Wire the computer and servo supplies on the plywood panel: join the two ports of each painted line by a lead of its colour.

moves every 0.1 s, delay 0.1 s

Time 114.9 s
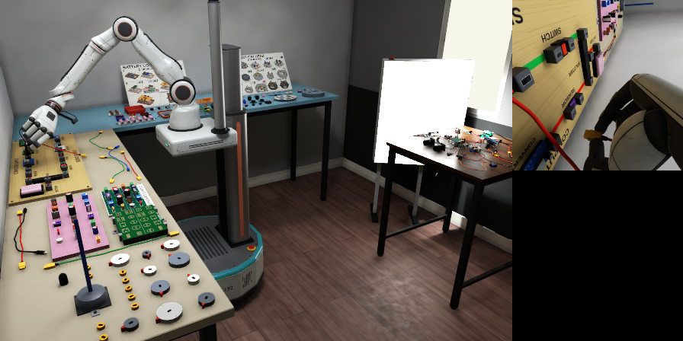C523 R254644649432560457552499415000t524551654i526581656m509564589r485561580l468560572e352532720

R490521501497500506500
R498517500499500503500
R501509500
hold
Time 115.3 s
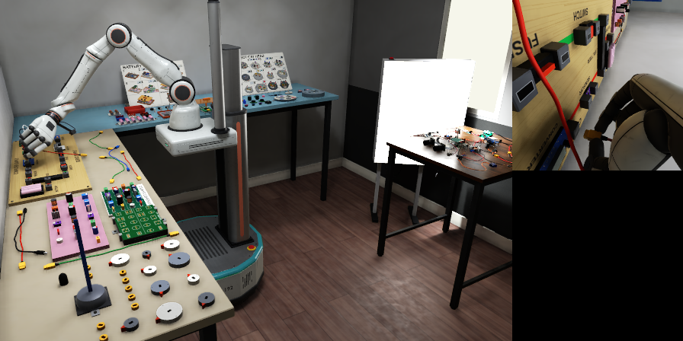C523 R251651649429555456552500415000t524551654i526581656m509564589r485561580l468560572e347537720

Rt502513494i503486493r500500499
Rt501509496i502490495m500501499r500501498l500500499
R500500501t501508497i501492496r500501499
R500502501498500499500l501500500
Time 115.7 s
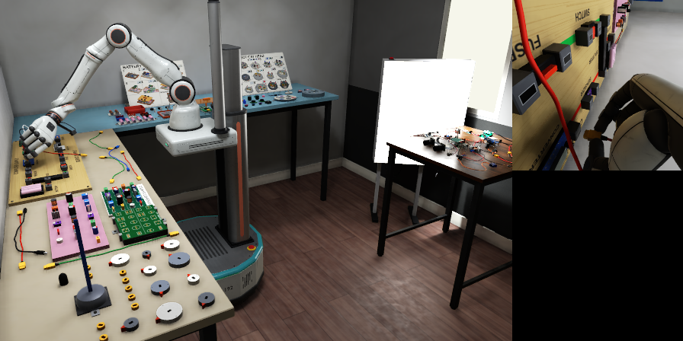C523 R251651649429555456552499415002t524550654i526581657m509565588r485562579l468560571e347537720

R501504501496501498500m500499500
R501505501
R501504500t501509496i502490495m500499501
R501503500t501508497i502491496
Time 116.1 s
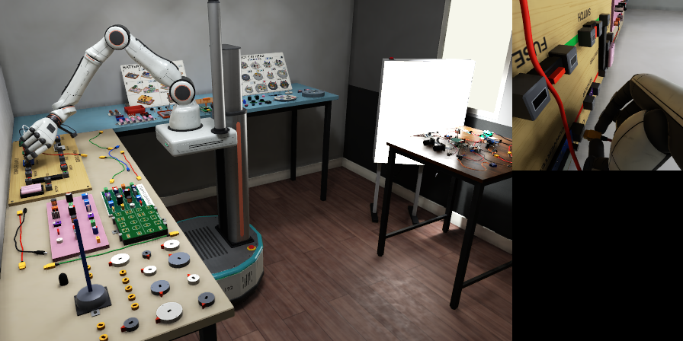C523 R251653649429555455551496414001t524550654i526581657m509564589r485562579l469560572e345539720

R501504500
hold
Rt501509496
Rt502511495i502489494r500499500
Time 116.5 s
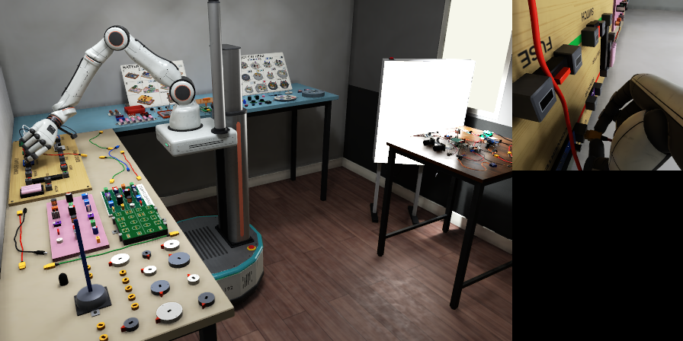C523 R251654649429555455551496414001t524550654i526581657m509564589r485562579l469560572e345540720

Rt502513494i502487493
Rt502514494i502486493
R501501501t503516493i503484492
R502502501t503518492i503483491
